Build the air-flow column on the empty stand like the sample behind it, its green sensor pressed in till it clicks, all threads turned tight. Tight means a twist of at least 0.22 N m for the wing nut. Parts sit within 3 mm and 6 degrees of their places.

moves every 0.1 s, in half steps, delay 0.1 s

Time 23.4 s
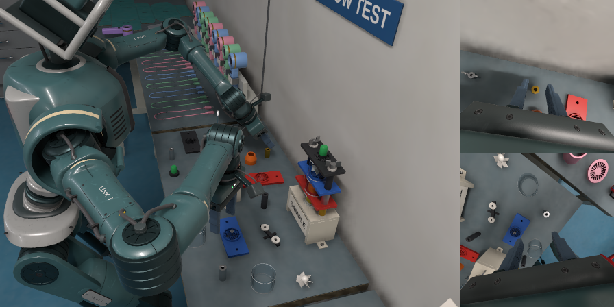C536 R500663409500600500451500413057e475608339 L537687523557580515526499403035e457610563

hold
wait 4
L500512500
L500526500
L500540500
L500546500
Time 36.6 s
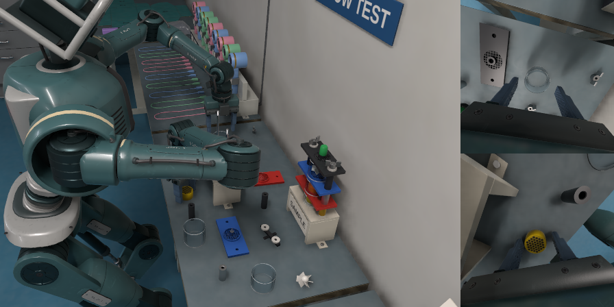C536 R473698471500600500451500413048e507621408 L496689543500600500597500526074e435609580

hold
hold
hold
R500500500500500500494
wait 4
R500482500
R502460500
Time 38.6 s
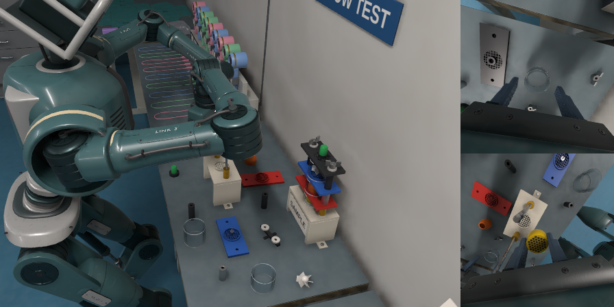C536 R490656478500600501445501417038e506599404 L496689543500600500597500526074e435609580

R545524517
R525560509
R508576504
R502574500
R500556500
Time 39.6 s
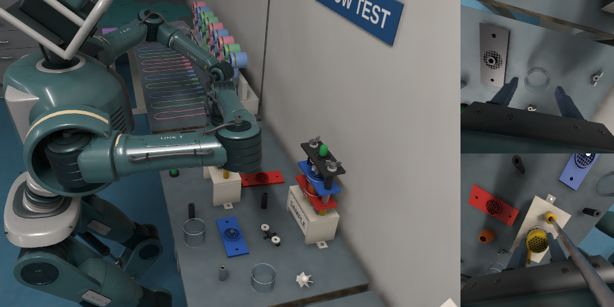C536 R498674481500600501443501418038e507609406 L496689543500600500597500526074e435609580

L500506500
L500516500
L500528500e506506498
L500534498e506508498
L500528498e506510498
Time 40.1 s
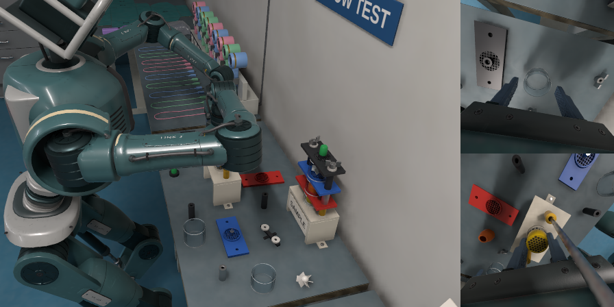C536 R498673481500600501443501418038e507609406 L496693543500600500597500526074e435610580

L500518500e504508498
L500508500
hold
hold
hold
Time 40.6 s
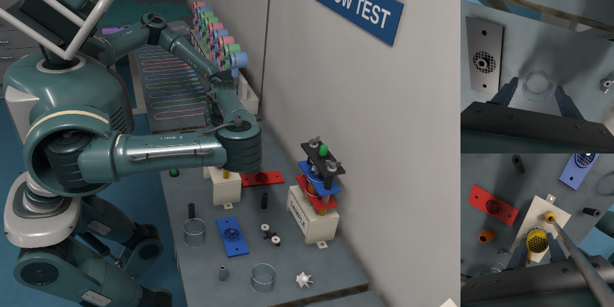C536 R498673481500600501443501417038e507609406 L496697543500600500597500526074e437612580

L500500500500500500477
R500504500
R500508500498500500500
R500510500
R500510500
R500510500
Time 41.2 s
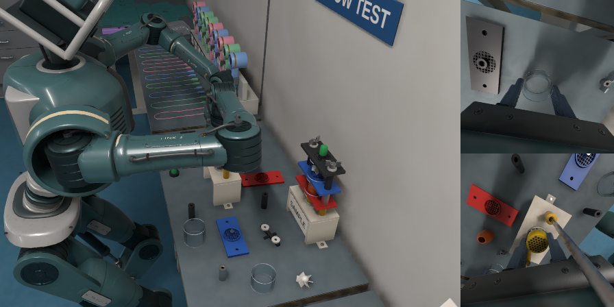C536 R498675481500600500444500417038e507610407 L496697543500600500597500526055e437612580

R500510500 L500500500500500500495
hold
hold
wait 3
R500506498500500500492
R500508498
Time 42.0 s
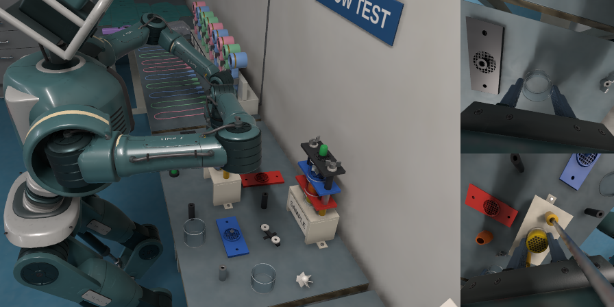C536 R498676481500600500443500418038e507610407 L496697543500600500597500526055e437612580

R500510498
R500512498
R500516498
R500516498
R500516498
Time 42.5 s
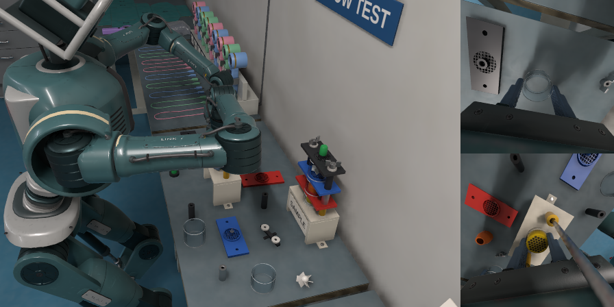C536 R499677481501600500443501417038e507611407 L496696543500600500597500526055e437612580

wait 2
R500508498
R500502498
R500500498
R500500498500500500512
hold
R500498500
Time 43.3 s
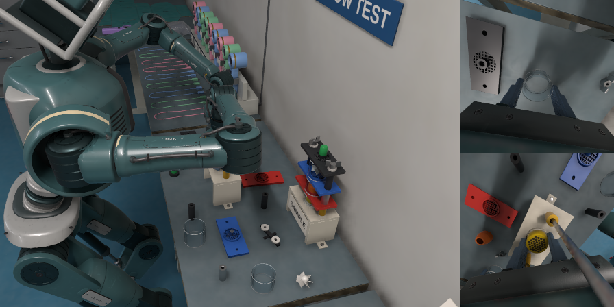C536 R499677481500600500443500418044e507611407 L496697543500600500597500526055e436612580

hold
hold
hold
R500480500e498480502 L500480500
R500456500500500500486e498470498 L500456498
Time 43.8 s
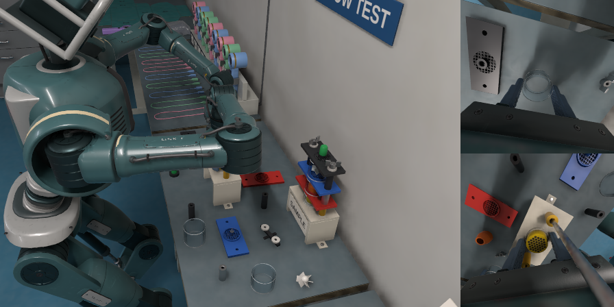C536 R498676481500600500443500418050e507611407 L496696543500600500597500526055e437612580

R500428500 L501428484
R500408500 L502410470
R500396500 L502402462
R500394500 L500398460e505456490
R500398496498502500500 L500398460e505452488
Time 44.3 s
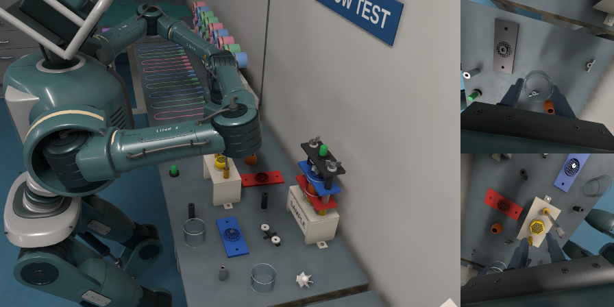C536 R498653481500600500443501418036e506600406 L496674537500600500597500526055e435604579

R499406488 L502398460e509452483
R500426468496506496500 L502400462e509454481
R505448446494510492500 L502400462e511456479
R505472420491514491500 L502400460e512456475
R504488402489516489500 L503400458e514454471
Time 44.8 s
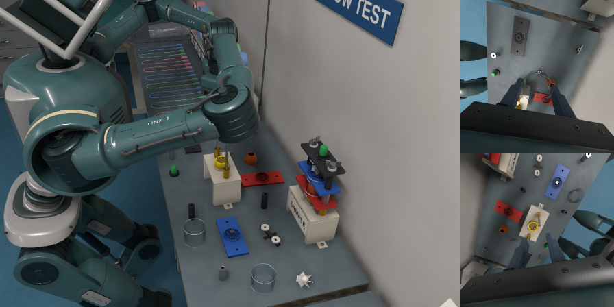C536 R499633472504600497439500421036e503588401 L496647526500600500597500526055e437591575

R505498391487518489500 L503410452500494500500e516456467
R505500389485520489500e479488417 L503426444500484500500e520458463
R505500389485520487500e467476416 L502450428500472500500e527460454
R503500392487520487500e463480416 L503472412500460500500e535462446
R504508396487520489500e461486422 L504488400500450500500e540466437
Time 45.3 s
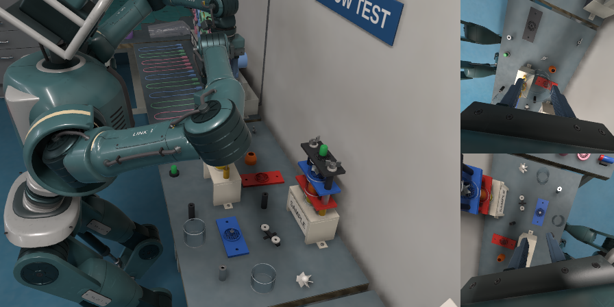C536 R500632440515597483425500434036e495583374 L497627507500600500590500545055e445577562

R504522402485520489500e462492434 L503498394500446500500e540470431
R505542416483518489500e475508451 L504508398500448500500e538474430
R504562430483518491500e492524466 L502520410498452500500e532482436
R502580440484520493500e503532480 L502542432498462500500
R501590446484520493500 L501564456500476498500
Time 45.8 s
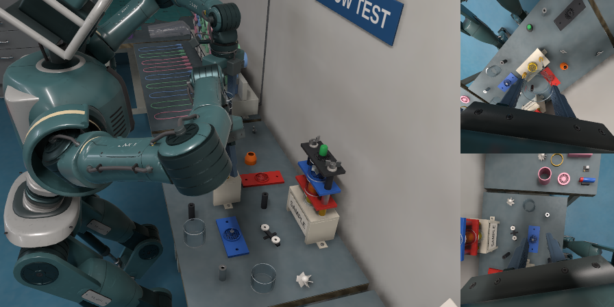C536 R501646418519592466414499449036e490587362 L497631482499600500561500579055e455572544

R501592450483518491500 L501586480500488498500
R501592450483518491500 L502602494
R499592450484520493500 L500610500
R499592452484518493500e516540507 L500608500
R499582456486516493500 L500598500
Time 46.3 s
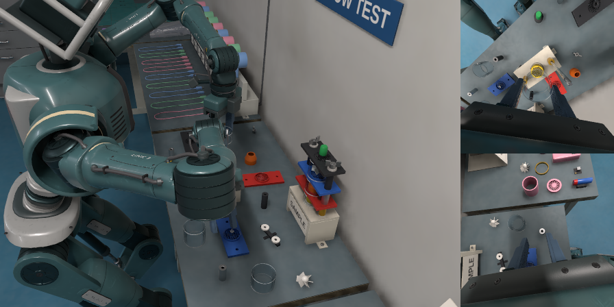C536 R501669405518585451407499464036e493596361 L497655480500600500557500582055e460579543

R500568464490514493500 L500586502e522534493
R500548474492510495500e506536500 L498562500e516522493
R501530484496506498500 L498538500
R500514492 L500518500
hold
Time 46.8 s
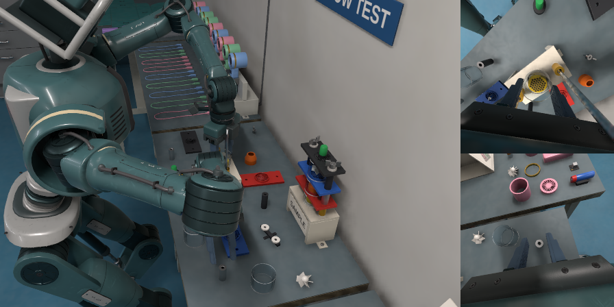C536 R501683397516580442404500474036e496606362 L497673480500600500557500582055e465588542

hold
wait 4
R500500500498500498500 L500502500
L500504500500500502500
R500500500500500500500 L500508500
L500508500
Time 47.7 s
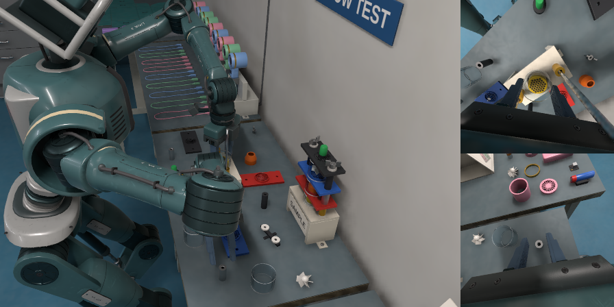C536 R501683397517580442404501474036e496606362 L497673480499600500557501582055e466589542

L500510500
L500510500
hold
L500502500
hold
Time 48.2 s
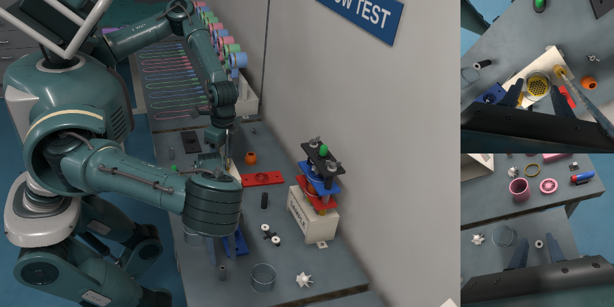C536 R501683397516580442404501474036e496606362 L497675480499600500557501582055e466590541

hold
L500500500500500500511
hold
hold
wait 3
L500480500
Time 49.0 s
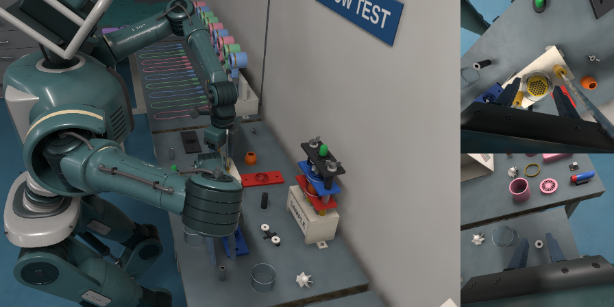C536 R501683397516580442404501474036e496606362 L497675480499600500557501582066e466590541

L500456500500500500508
L500430502
L504418506500496500500
L521434523500480502500
L541462544500464502500
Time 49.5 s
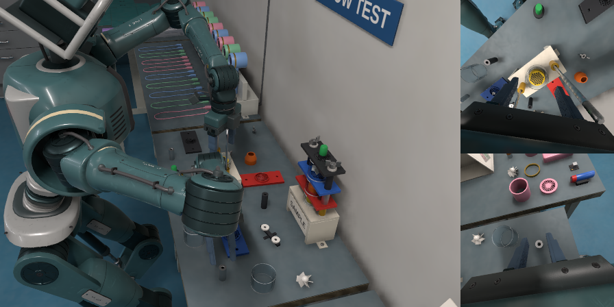C536 R501683397516580442404501474036e496606362 L498662480499600500556500583074e463584543

L556490563500450504500
L565506572500442504500e499510512
L569514574500438504500e502512506
L567516572502440504500
L559528554502450502500
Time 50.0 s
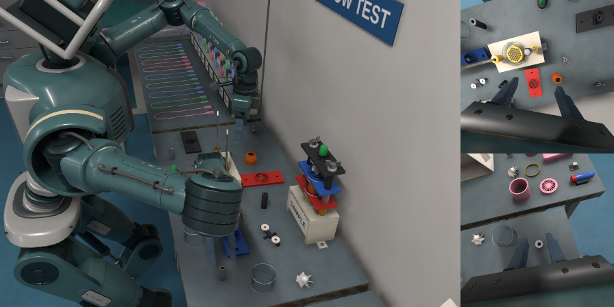C536 R501683397516580442404501474036e496606362 L514659498495600499508501600074e462586547

L550542531500460502500
L538562500500476500500
L527576476502488500500
R500500500 L522586461
L517588457
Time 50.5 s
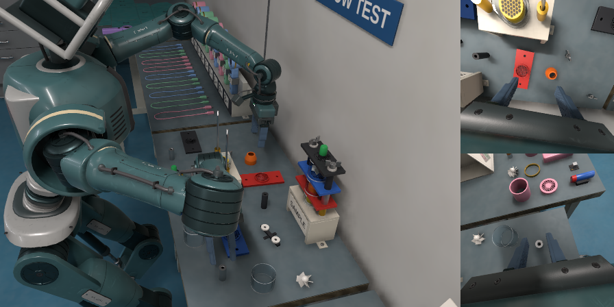C536 R501683397516580442404501474036e496606362 L525672502494600498482501598074e467595542

L516580459
L512566465
L509546475
L505528486
L504514494
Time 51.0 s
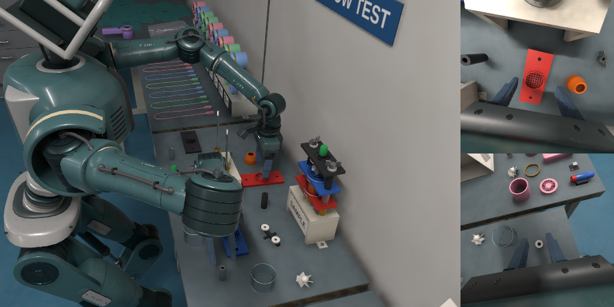C536 R501683397516580442404501474036e496606362 L528691492494600499481500598074e473608531

hold
hold
hold
L498506500
L498514500
L500526500
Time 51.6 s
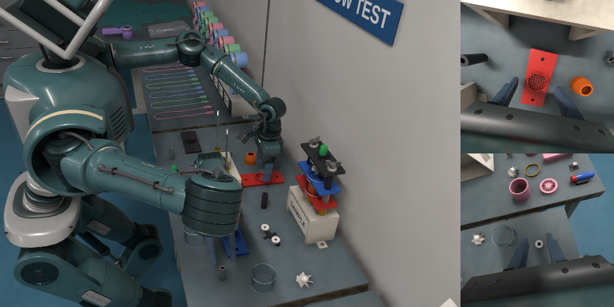C536 R501683397516580442404501474036e496606362 L529693491494600498481501598074e474609530

L500532500
L500528500
L500518500
L500508500
hold
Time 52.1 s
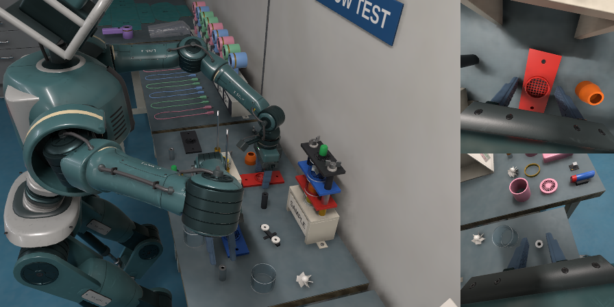C536 R501683397516580442404501474036e496606362 L529700491494600498481501598074e474613529

hold
L500500500
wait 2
L500500500500498500460
L500500500500498500460
L500500500500500500460
L500500500500500500460
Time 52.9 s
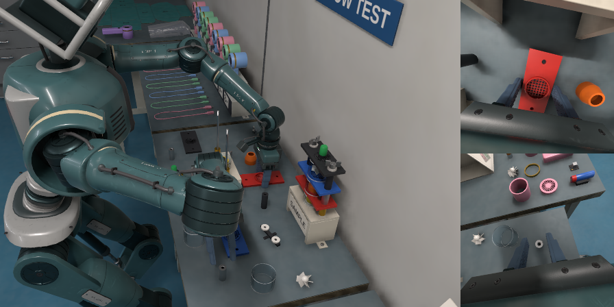C536 R501683397516580442404501474036e496606362 L529700491494600498481500598058e474614529

L500500500500500500460
L500500500500500500490
L500500500500500500490
L500500500500500500490
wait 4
L500482500
L500460500500504500500
L500432500498524500500
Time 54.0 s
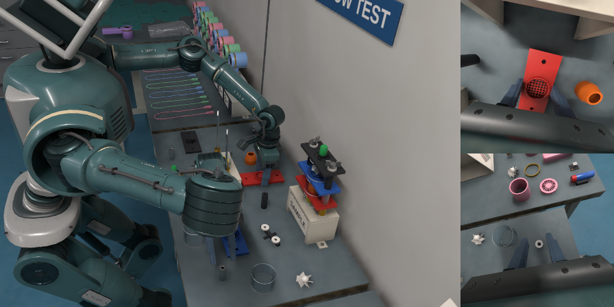C536 R501683397516580442404501474036e496606362 L529698491494600498481500598055e474613530

L498414500498546500500
L490404497500558500500
L480404493500562500500e487438513
L469406490500564500500
L463406486500564502500
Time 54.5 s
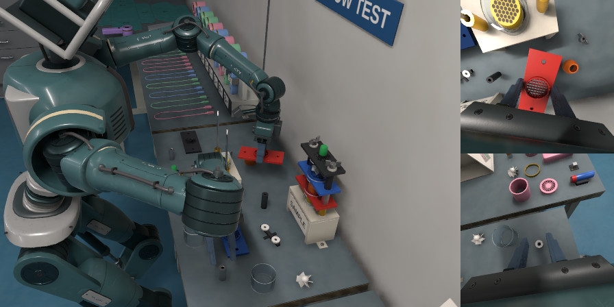C536 R501683397516580442404501474036e496606362 L525672490495600501533501594055e470596535

L461408486500564502500
L461408484500564500500
L459408486500564500500
L459410486500564502500
L461410484500564502500
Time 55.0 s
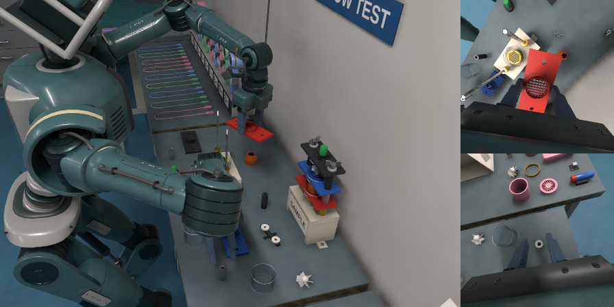C536 R501683397516580442404501474036e496606362 L515649487496600503577501564055e466585538

L459418482500560500500
L447450479500544500500
L439484478500528500500e483478511
L445508479e487486509
L459516484500504502500
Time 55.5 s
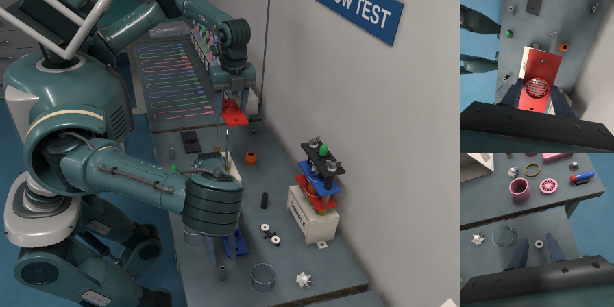C536 R501683397516580442404501474036e496606362 L501635481499600505596500527055e460577541

L477512491500500502500
hold
hold
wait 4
L500502500
L500506500
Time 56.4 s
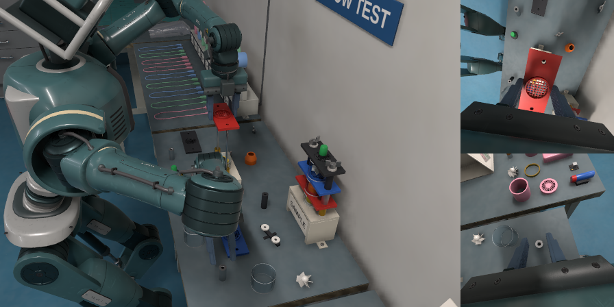C536 R501683397516580442404501474036e496606362 L497637480498600505596501526055e459577542

L500508500
L500508500
L500510500
L500510500
L500510500
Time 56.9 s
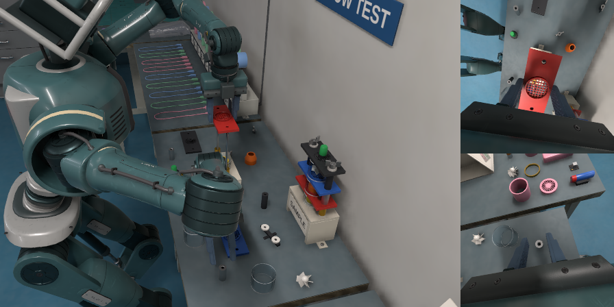C536 R501683397516580442404501474036e496606362 L497640480498600505596501526055e460577542

L500510500
L500512500
L500512500
L500510500
L500510500
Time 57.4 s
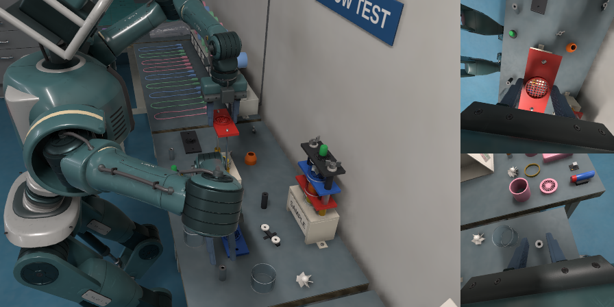C536 R501683397516580442404501474036e496606362 L497643480498600505596501526055e460579542

L500508500
L500500500
hold
hold
hold
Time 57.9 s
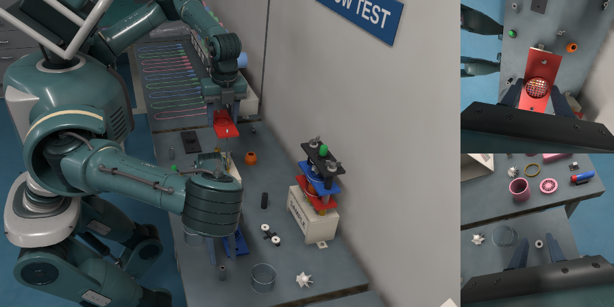C536 R501683397516580442404501474036e496606362 L497643480498600505596501526055e461579542

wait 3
L498504498
L498506498
hold
L496506498
L498506498
L500506500
hold
hold
L502506498
L502506496
L502506498
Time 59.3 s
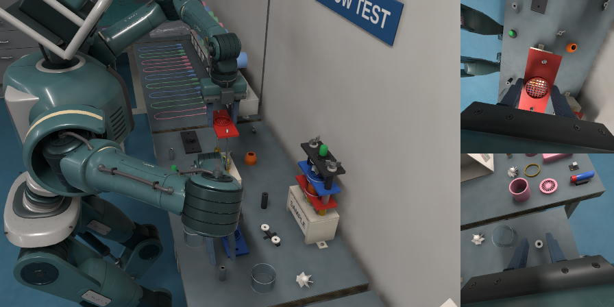C536 R501683398516580442404501474036e496606362 L497643480498600505596501526055e461579542

L500506500
L500506502
L498506504
L500506502
L500506500
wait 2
L504506500
hold
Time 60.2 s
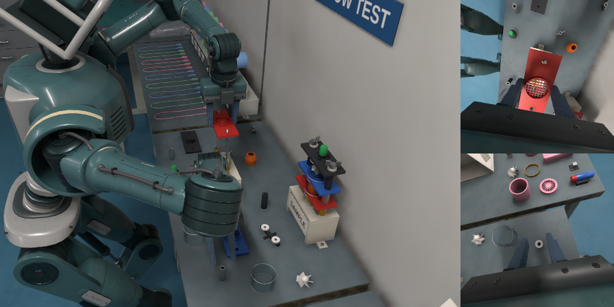C536 R501683397516580442404501474036e496606362 L497643480498600505596501526055e461579542

hold
L498500498
L496500498
L494500496
L498498498
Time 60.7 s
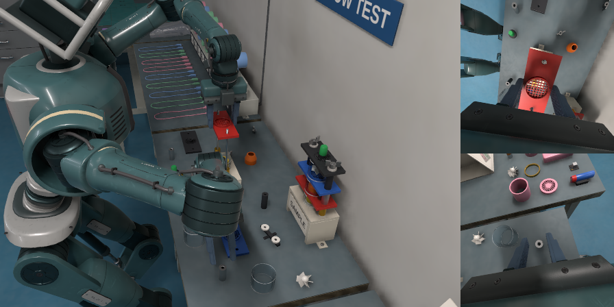C536 R501683398516580442404501474036e496606362 L497644480498600505596501526055e461579542

L500498500
hold
hold
hold
L500512500
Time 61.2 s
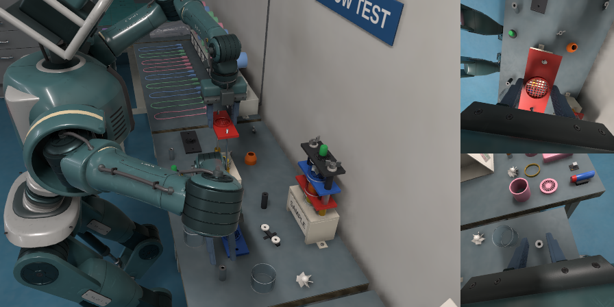C536 R501683397516580442404501474036e496606362 L497644480498600505596501526055e461579542

L500528500
L500550500
L500564498
L500570498
L500570500
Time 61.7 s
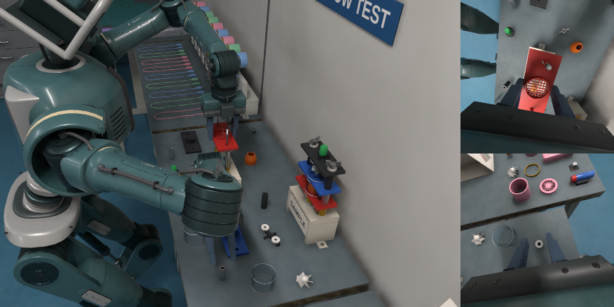C536 R501683398516580442404501474036e496606362 L497655480498600505596501526055e463584542

L500568500
L500560498e510522497
L500542498
L500524498
L500512500
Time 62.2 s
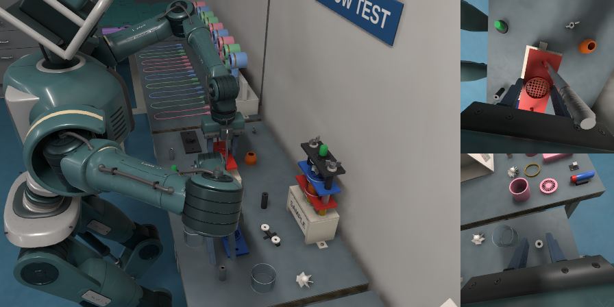C536 R501683398516580442404501474036e496606362 L497671480498600505596501526055e467591541

L500506500498500500511
hold
hold
hold
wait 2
L500476500502500500470
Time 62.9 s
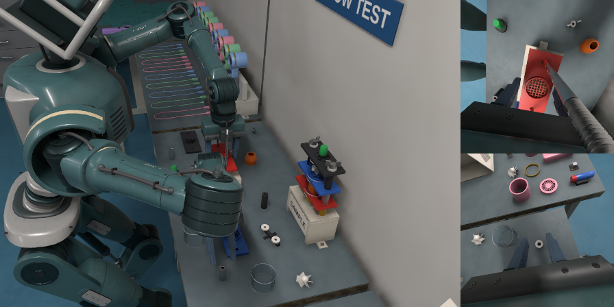C536 R501683397516580442404501474036e496606362 L497671480498600504596501526066e467592542

L500448500506500500500
L500420502514500503500
L498402506524500507500
L496392508529500508500
L493394510529500508500
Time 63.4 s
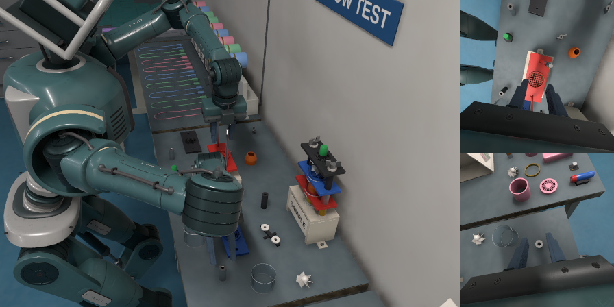C536 R501683397516580442404501474036e496606362 L497653481495598517596500526036e465584538

L483410521531500508500e484448461
L468430532531500508500e478452473
L447456549531500508500e467450492
L432478562529500508500e460450506
L424496569527500508500e469470524
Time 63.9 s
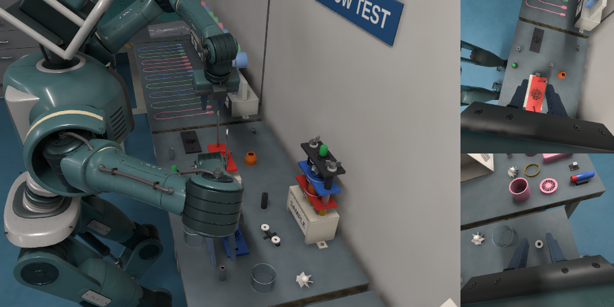C536 R501683397516580442404500474036e496606362 L488634490488589543597500526036e459570530

L426512567525500509500e480492533
L435538558518500507500
L445562547510498503500
L454580537504498502500
L462592532
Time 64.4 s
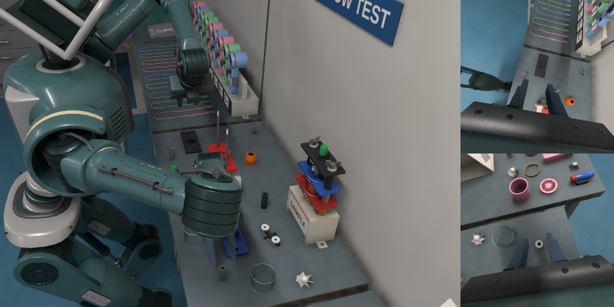C536 R501683397516580442404501474036e496606362 L470643505484580557596500526036e454567537

L464598528e523534511
L464598528500500500500
L464596528
L464594528
L468586526
